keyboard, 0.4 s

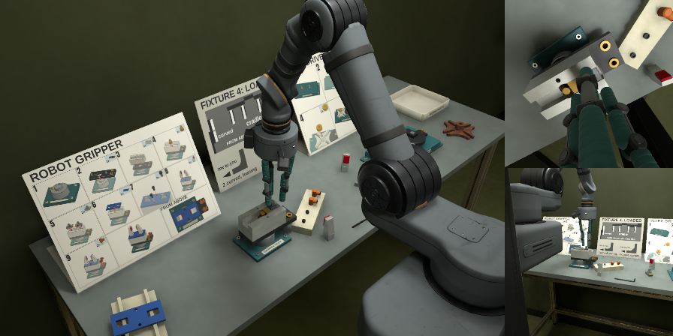R 47 747 897, -1 100 0, 62 0 78, 28. Base. Camera 884, -1 59 80, 100 1 0

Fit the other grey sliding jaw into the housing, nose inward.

> d67 r11 w49 q10 z6
